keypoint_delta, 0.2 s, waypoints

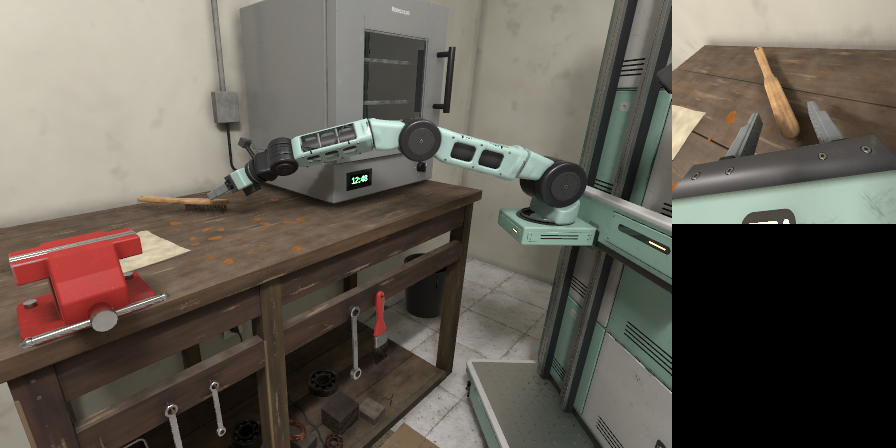R -323 256 992, -84 48 27, 30 0 95, 64. Camera 1090, 0 33 94, 100 0 0

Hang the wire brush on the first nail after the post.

R501517500498499501498499501
